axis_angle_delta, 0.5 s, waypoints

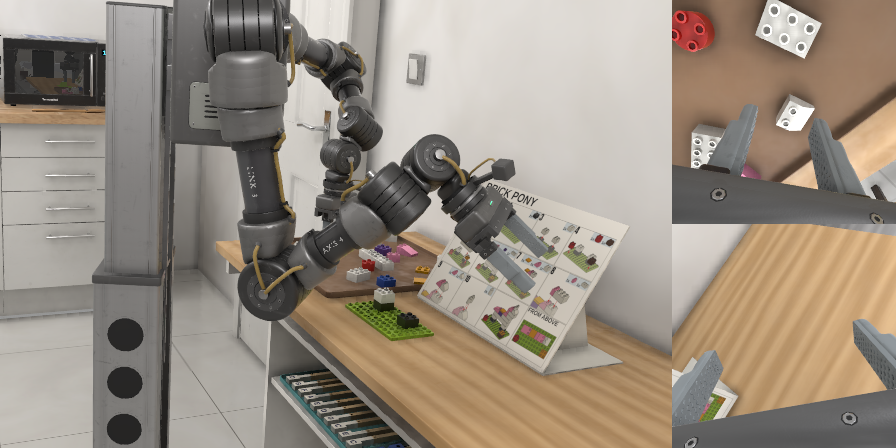R 502 -346 252, 75 -22 -63, -42 -89 -19, 110. L 274 349 75, 0 0 -100, -59 -80 0, 44. Base. Camera 112 -1443 566, 9 97 -24, 99 -7 7

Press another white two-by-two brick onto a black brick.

right position: 0.0 0.0 0.0
left position: -7.1 17.4 -2.0; rotation: 0.01 0.00 1.00 23.4
base: 0.0 0.0 0.0
